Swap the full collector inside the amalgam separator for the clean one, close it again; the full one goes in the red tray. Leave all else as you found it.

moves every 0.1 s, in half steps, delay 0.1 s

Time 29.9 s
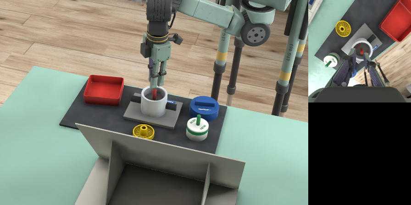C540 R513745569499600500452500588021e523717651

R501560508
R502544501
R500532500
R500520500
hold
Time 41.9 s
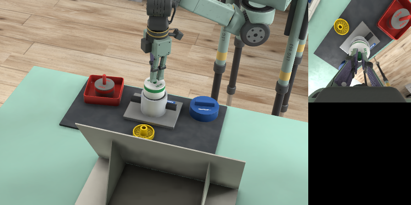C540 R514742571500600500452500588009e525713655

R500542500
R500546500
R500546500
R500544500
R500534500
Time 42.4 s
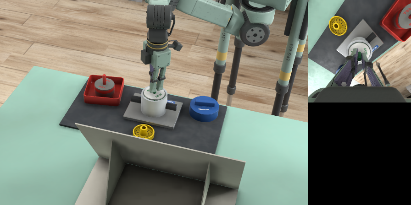C540 R514751571500600500452500588009e522718657

R500524500
R500512500
R500504500
hold
hold
R500502500500500500512
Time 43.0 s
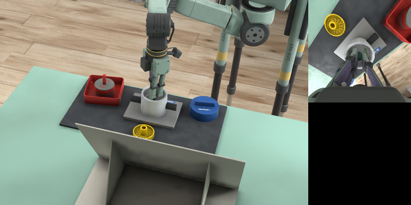C540 R514758571500600500452500588009e521721658

hold
hold
hold
hold
hold
R500482500
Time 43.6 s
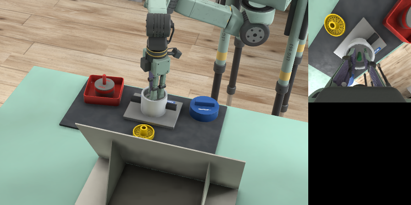C540 R514758571500600500452500588021e521721658

R500452500
R497438490500500500511
R494446472
R487470449
R481500428
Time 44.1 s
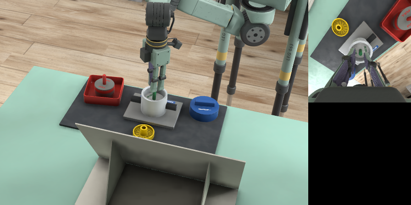C540 R513749570500600500452500588024e523716653

R479524417
R479542414
R480554425
R483562441
R488556460
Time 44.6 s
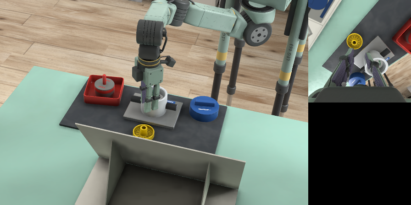C540 R508753549501600501452500588032e528719632

R495542478
R498524493
hold
hold
hold
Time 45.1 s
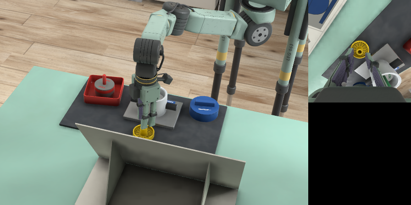C540 R506762544500600500452500588032e528724628

R498518499
R498536499
R500542500
R500532500
hold
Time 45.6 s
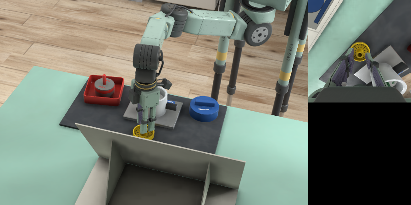C540 R506768543500600500452500588032e527727629

R499504502
hold
R500500500
R501500498500500500468
hold
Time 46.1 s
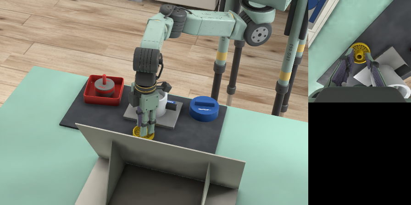C540 R506770544500600500452500588032e526728630

hold
hold
hold
hold
hold
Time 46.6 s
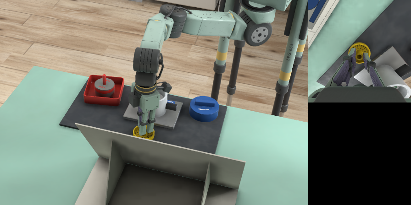C540 R506770543500600500452500588020e526728630

hold
R500496500
R499476502
R500448503
R503420510
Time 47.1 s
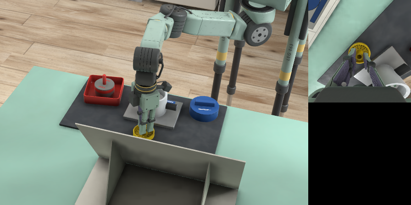C540 R506770544500600500452500588019e526727629

R505402517
R508396529
R512406546
R519430566
R521454583
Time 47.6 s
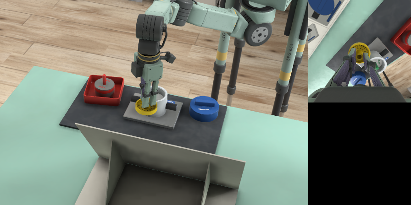C540 R508745550500600500452500588019e530715632

R521490589
R521518583
R515530558
R509526530
R503516510
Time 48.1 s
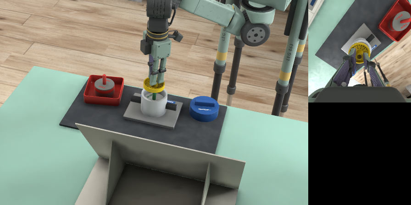C540 R513741569499600499452500588019e525714654

R500508503
hold
hold
R500506500
R500510500
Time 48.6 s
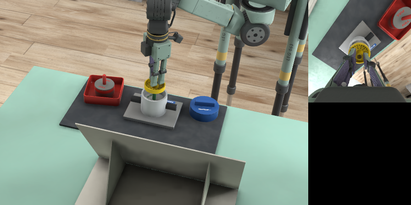C540 R514744571500600500452500588019e524715655

R500516500e499500507
R500520500
R500524500
R500526500
R500530500
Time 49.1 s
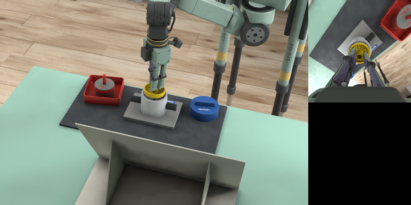C540 R514748571500600500452500588019e523716656

R500530500
R500528500
R500522500
R500514500
hold
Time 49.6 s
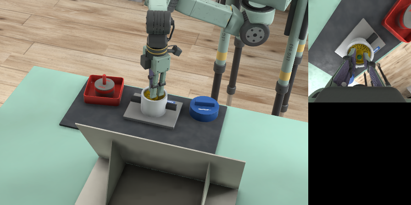C540 R514756571500600500452500588019e522719658

hold
R500502500500500500510
R500502500500500500508
hold
hold
R500488500
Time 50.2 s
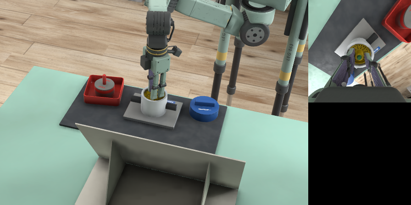C540 R514756571500600500452500588027e522719658

R500464500
R516448500500500500540
R543446501500500500540
R574462503500500500540
R597484506500500500540
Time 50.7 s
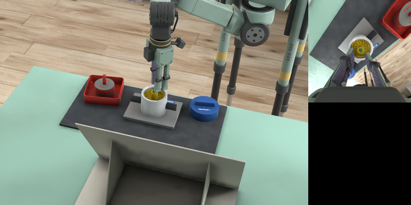C540 R518747571500600500452500588034e523715657

R610506506500500500540
R612522504500500500540
R609536505501500498540
R596548505500500497540e501500493
R572550503500500497535
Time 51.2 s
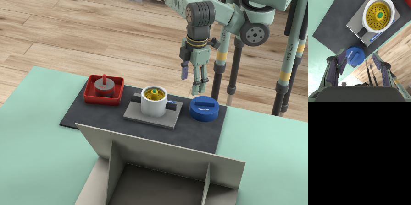C540 R545749572499600500452500588077e525712657

R542542502
R517528501
R504514501
hold
hold
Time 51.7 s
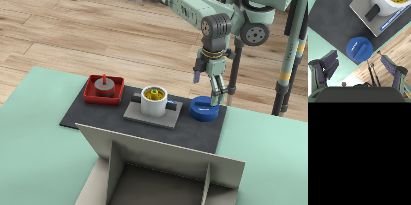C540 R556758573500600500452500588112e524713656

hold
R498518499
R498538499
R500552500
R500554500
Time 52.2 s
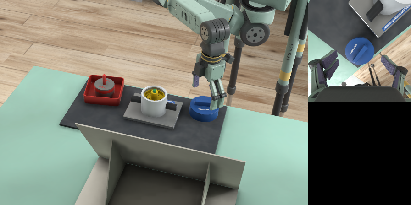C540 R555764573500600500452500588112e523715656

R500552500
R500544500
R500534500
R500524500
R500512500
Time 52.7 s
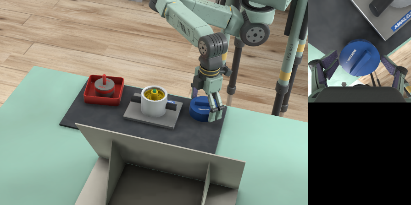C540 R555775573500600500452500588112e521721656

hold
hold
R500500500500500500460
R500500500500500500460
R500500500500500500460
R500500500500500500460
